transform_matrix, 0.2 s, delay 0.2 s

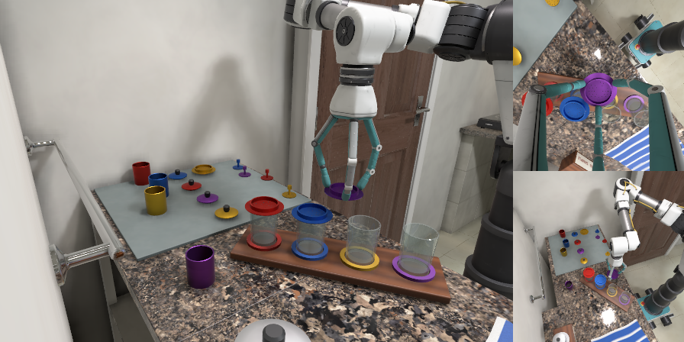R 423 -185 1043, 0 0 -100, -27 96 0, 62, tips 0 -36 199, 33 19 199, -33 19 199. Base. Camera 929 217 1310, -55 -76 -35, -81 58 1
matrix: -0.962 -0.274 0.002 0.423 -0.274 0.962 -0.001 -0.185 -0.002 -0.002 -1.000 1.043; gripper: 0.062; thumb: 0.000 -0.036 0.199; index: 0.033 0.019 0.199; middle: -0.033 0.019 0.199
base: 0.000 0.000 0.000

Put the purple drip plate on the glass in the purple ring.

matrix: -0.984 -0.177 -0.002 0.404 -0.177 0.984 0.005 -0.068 0.001 0.006 -1.000 1.063; gripper: 0.047; thumb: 0.000 -0.028 0.198; index: 0.022 0.013 0.197; middle: -0.022 0.013 0.197
